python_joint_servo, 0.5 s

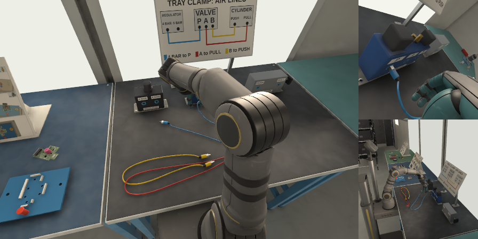R joints 9 15 22 97 -45 76 104, 485 -27 82, -2 0 -100, 22 -97 0, 29, tips 12 19 104, 18 61 105, 3 61 105. Torso joints 435. Base. Head -12 49. Camera 16 143 555, 64 -14 -75, -21 -98 0
arm.servo_j([0.152, 0.267, 0.391, 1.692, -0.777, 1.318, 1.816])
arm.gripper.move(0.029)
arm.move_thumb(0.012, 0.019, 0.104)
arm.move_index(0.018, 0.061, 0.105)
arm.move_middle(0.003, 0.061, 0.105)
torso.move(0.435)
base.move(0.000, 0.000, 0.000)
head.move(-0.208, 0.854)

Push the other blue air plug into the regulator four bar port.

arm.servo_j([0.085, 0.108, 0.509, 1.947, -0.799, 0.944, 1.530])
arm.gripper.move(0.030)
arm.move_index(0.017, 0.061, 0.105)
